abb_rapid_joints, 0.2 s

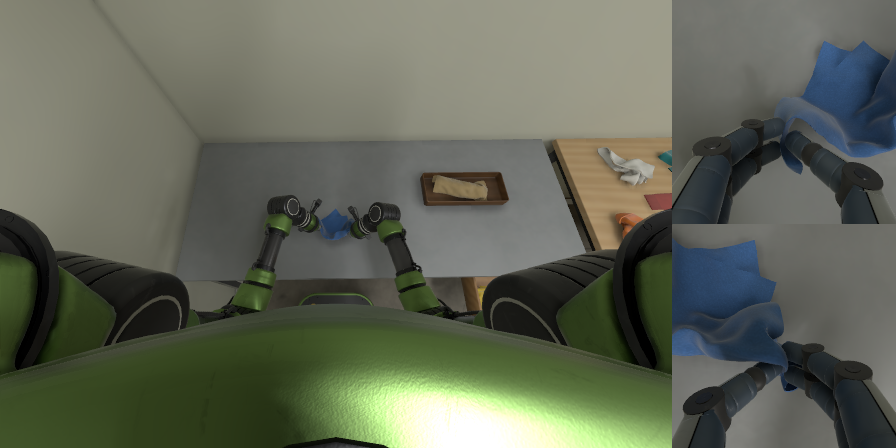R joints -14 -9 93 32 -82 58, 427 -91 890, 36 0 -93, 54 -81 21, 0, tips 0 -10 145, 12 6 147, -12 7 147. L joints -12 -9 97 31 -85 56, 448 98 917, 40 0 -91, -55 -80 -24, 0, tips 0 10 146, 12 -8 147, -12 -8 147. Torso joints 822. Base. Head 0 69. Camera 89 0 1802, 36 0 -93, 0 -100 0
T_ROB_R: MoveAbsJ [-13.6,-9.3,93.1,31.8,-81.6,57.8], vmax, fine, tool0;
T_ROB_R: g_MoveTo 0.0;
T_ROB_R: Set_thumb [0.0,-9.8,145.2];
T_ROB_R: Set_index [11.5,6.0,147.4];
T_ROB_R: Set_middle [-11.5,6.7,147.3];
T_ROB_L: MoveAbsJ [-12.0,-8.6,96.8,30.9,-84.8,56.3], vmax, fine, tool0;
T_ROB_L: g_MoveTo 0.3;
T_ROB_L: Set_thumb [0.0,9.6,145.9];
T_ROB_L: Set_index [11.5,-7.6,147.4];
T_ROB_L: Set_middle [-11.5,-7.9,147.4];
Set_torso [822.3];
Set_base [0.0,0.0,0.0];
Set_head [0.0,68.8];

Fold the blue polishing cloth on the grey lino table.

T_ROB_R: MoveAbsJ [-13.3,-9.1,90.7,32.9,-81.3,58.9], vmax, fine, tool0;
T_ROB_R: Set_thumb [0.0,-0.9,141.7];
T_ROB_R: Set_index [11.5,-2.2,143.5];
T_ROB_R: Set_middle [-11.5,-1.5,143.3];
T_ROB_L: MoveAbsJ [-12.0,-8.1,95.5,31.1,-84.9,57.6], vmax, fine, tool0;
T_ROB_L: g_MoveTo 0.2;
T_ROB_L: Set_thumb [0.0,-1.2,141.4];
T_ROB_L: Set_index [11.5,1.0,143.8];
T_ROB_L: Set_middle [-11.5,0.9,143.7];
Set_base [0.1,0.0,0.0];
Set_head [0.1,68.7];
